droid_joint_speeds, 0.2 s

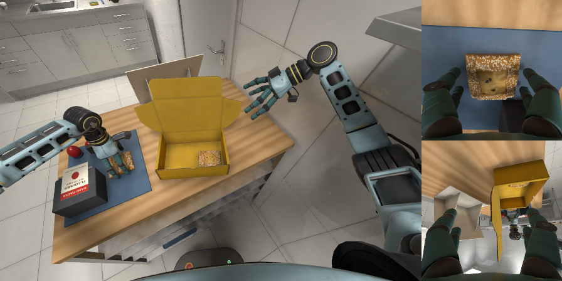R joints 51 41 -28 81 95 -89 -143, 567 -193 1122, 14 73 -67, -98 21 2, 112, tips 19 -66 131, 19 66 131, -19 66 131, -19 -66 131. L joints 58 58 -69 93 -107 84 -126, 488 314 935, -1 0 -100, -93 -36 1, 104, tips 19 60 131, 19 -60 131, -19 -60 131, -19 60 131. Torso joints 787. Base. Head -6 52. Camera 129 -8 1480, 61 -7 -79, -11 -99 0

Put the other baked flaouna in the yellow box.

[0.00, 0.00, 0.00, 0.00, 0.00, 0.00, 0.00, 0.00, 0.000, 0.000, 0.000, 0.000, 0.000, 0.000, 0.000, 0.000, 0.000, 0.000, 0.000, 0.000, -0.03, -0.02, -0.01, -0.04, -0.02, -0.04, -0.01, 0.07, 0.000, 0.000, 0.000, 0.000, 0.000, 0.000, 0.000, 0.000, 0.000, 0.000, 0.000, 0.000, 0.000, 0.000, 0.000, 0.00, 0.00, 0.00]
